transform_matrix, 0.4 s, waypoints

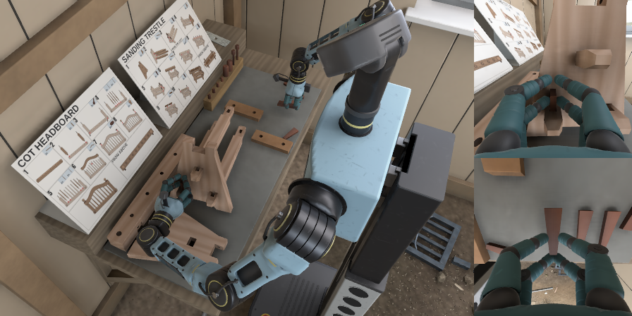R 315 -498 62, 2 0 -100, 3 -100 0, 12, tips 18 -14 130, 19 15 130, -19 7 130, -19 -5 130. L 499 38 136, 14 -99 -7, -99 -14 0, 2, tips 19 9 131, 19 -9 131, -19 -12 128, -19 13 128. Base. Camera 37 609 1201, 26 -55 -80, -91 -42 0
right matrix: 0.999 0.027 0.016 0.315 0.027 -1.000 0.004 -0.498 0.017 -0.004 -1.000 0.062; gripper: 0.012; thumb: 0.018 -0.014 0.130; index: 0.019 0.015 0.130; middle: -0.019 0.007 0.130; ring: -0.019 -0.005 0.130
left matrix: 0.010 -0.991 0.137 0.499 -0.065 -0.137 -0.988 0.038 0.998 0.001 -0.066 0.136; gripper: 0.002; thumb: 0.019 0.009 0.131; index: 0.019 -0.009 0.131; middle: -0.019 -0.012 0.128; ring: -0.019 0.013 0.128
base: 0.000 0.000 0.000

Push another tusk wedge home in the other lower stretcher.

right matrix: 0.965 0.230 0.125 0.350 0.223 -0.972 0.067 -0.423 0.137 -0.037 -0.990 0.145; gripper: 0.000; thumb: 0.018 -0.007 0.128; index: 0.019 0.003 0.126; middle: -0.019 -0.005 0.125; ring: -0.019 0.007 0.124
left matrix: -0.008 -0.980 0.200 0.494 -0.055 -0.199 -0.978 0.073 0.998 -0.019 -0.052 0.177; gripper: 0.030; thumb: 0.019 0.023 0.131; index: 0.019 -0.023 0.131; middle: -0.019 -0.024 0.130; ring: -0.019 0.023 0.131
